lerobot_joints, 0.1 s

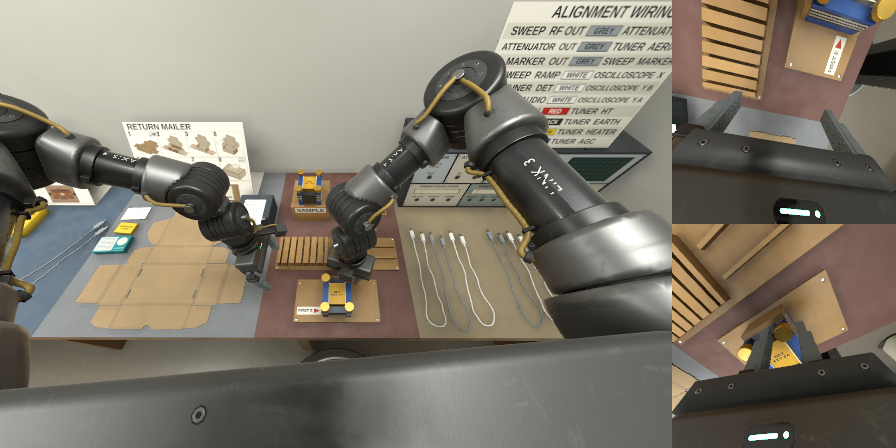R joints 98 -2 -128 118 -52 -10 -132, 368 -60 90, 0 0 -100, -40 -92 0, 34. L joints 97 28 -122 124 -50 -10 85, 404 151 123, -2 -21 -98, -100 8 0, 110. Torso joints 802. Base. Head -4 54. Camera 123 -6 688, 58 -4 -81, -8 -100 0
{"right_j1.pos": 98.2, "right_j2.pos": -1.7, "right_j3.pos": -128.4, "right_j4.pos": 118.3, "right_j5.pos": -51.6, "right_j6.pos": -9.8, "right_j7.pos": -132.5, "right_grip.pos": 31, "left_j1.pos": 96.9, "left_j2.pos": 28.3, "left_j3.pos": -122.0, "left_j4.pos": 124.0, "left_j5.pos": -50.2, "left_j6.pos": -9.5, "left_j7.pos": 84.9, "left_grip.pos": 100, "t1.pos": 801.8, "forward.pos": 0.0, "left.pos": 0.0, "turn_left.pos": 0.0, "pan.pos": -4.4, "tilt.pos": 54.1}

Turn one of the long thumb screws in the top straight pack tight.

{"right_j1.pos": 99.3, "right_j2.pos": -2.2, "right_j3.pos": -129.8, "right_j4.pos": 118.5, "right_j5.pos": -49.7, "right_j6.pos": -9.4, "right_j7.pos": -160.3, "right_grip.pos": 11, "left_j1.pos": 96.9, "left_j2.pos": 28.2, "left_j3.pos": -122.0, "left_j4.pos": 124.0, "left_j5.pos": -50.3, "left_j6.pos": -9.5, "left_j7.pos": 84.9, "left_grip.pos": 100, "t1.pos": 801.8, "forward.pos": 0.0, "left.pos": 0.0, "turn_left.pos": 0.0, "pan.pos": -4.4, "tilt.pos": 54.1}
